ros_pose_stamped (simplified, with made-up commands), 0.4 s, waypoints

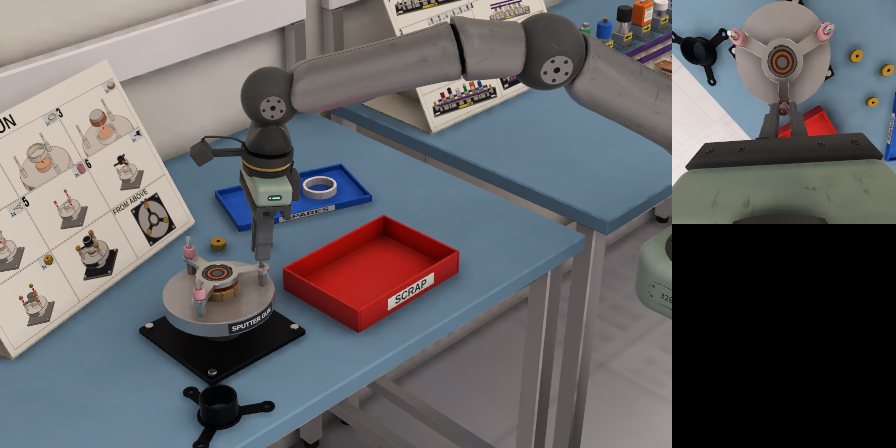R 642 -366 996, 10 -5 -99, -46 -89 0, 14. Base. Camera 1445 669 1810, -58 -63 -51, -73 68 -2
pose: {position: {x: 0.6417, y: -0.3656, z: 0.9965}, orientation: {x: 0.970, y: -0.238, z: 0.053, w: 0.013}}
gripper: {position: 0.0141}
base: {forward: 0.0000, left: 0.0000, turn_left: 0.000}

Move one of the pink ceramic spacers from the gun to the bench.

pose: {position: {x: 0.6252, y: -0.3887, z: 1.0259}, orientation: {x: 0.970, y: -0.239, z: 0.053, w: 0.013}}
gripper: {position: 0.0000}
base: {forward: -0.0002, left: 0.0000, turn_left: 0.000}
